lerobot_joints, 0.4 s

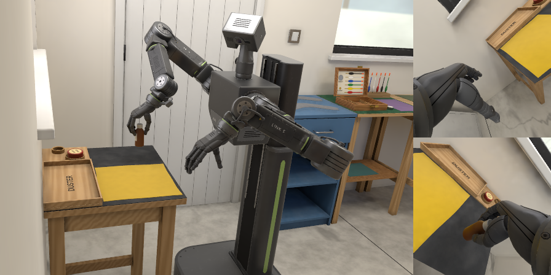R joints 131 27 -125 134 -111 64 -70, 421 -66 106, -1 0 -100, 100 0 -1, 27, tips 13 20 104, 18 59 105, 4 59 106, -11 52 103, -23 54 92. L joints -61 68 86 141 83 -81 30, 334 378 157, 0 0 -100, -100 0 0, 81, tips 13 10 103, 18 -89 104, 3 -90 105, -11 -90 102, -24 -88 86. Torso joints 599. Base. Camera 762 1387 642, -37 -87 -34, -93 36 9
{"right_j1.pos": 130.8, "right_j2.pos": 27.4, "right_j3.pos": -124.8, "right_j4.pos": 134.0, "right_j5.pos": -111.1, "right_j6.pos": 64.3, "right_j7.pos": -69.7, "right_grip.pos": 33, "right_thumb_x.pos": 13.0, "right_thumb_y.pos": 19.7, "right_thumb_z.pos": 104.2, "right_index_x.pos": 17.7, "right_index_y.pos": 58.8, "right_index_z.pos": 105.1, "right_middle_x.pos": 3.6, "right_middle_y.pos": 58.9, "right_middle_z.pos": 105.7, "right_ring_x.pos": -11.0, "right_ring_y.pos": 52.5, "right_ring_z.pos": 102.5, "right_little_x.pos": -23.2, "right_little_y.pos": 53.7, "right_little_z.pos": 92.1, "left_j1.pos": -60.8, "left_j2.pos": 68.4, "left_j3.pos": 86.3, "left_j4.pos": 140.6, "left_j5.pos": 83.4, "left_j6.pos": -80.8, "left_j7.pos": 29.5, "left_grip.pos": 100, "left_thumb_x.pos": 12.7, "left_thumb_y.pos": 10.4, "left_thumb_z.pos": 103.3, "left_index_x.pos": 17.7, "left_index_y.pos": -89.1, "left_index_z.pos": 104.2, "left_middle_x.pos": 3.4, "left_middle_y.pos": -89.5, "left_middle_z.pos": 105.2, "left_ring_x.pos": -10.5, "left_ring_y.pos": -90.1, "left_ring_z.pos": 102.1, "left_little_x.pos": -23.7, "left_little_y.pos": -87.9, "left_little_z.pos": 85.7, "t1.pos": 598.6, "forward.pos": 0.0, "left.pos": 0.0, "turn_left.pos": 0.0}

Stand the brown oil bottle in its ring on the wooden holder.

{"right_j1.pos": 124.8, "right_j2.pos": 31.1, "right_j3.pos": -126.8, "right_j4.pos": 113.2, "right_j5.pos": -109.0, "right_j6.pos": 56.6, "right_j7.pos": -91.3, "right_grip.pos": 15, "right_thumb_x.pos": 14.1, "right_thumb_y.pos": 42.0, "right_thumb_z.pos": 97.2, "right_index_x.pos": 16.9, "right_index_y.pos": 44.9, "right_index_z.pos": 101.3, "right_middle_x.pos": 4.1, "right_middle_y.pos": 49.1, "right_middle_z.pos": 102.6, "right_ring_x.pos": -11.0, "right_ring_y.pos": 52.4, "right_ring_z.pos": 102.5, "right_little_x.pos": -23.2, "right_little_y.pos": 53.6, "right_little_z.pos": 92.1, "left_j1.pos": -60.8, "left_j2.pos": 68.4, "left_j3.pos": 86.3, "left_j4.pos": 140.7, "left_j5.pos": 83.4, "left_j6.pos": -80.9, "left_j7.pos": 29.5, "left_grip.pos": 100, "left_thumb_x.pos": 12.7, "left_thumb_y.pos": 10.4, "left_thumb_z.pos": 103.3, "left_index_x.pos": 17.7, "left_index_y.pos": -89.1, "left_index_z.pos": 104.2, "left_middle_x.pos": 3.4, "left_middle_y.pos": -89.6, "left_middle_z.pos": 105.2, "left_ring_x.pos": -10.5, "left_ring_y.pos": -90.1, "left_ring_z.pos": 102.1, "left_little_x.pos": -23.7, "left_little_y.pos": -87.9, "left_little_z.pos": 85.7, "t1.pos": 598.7, "forward.pos": 0.0, "left.pos": 0.0, "turn_left.pos": 0.0}
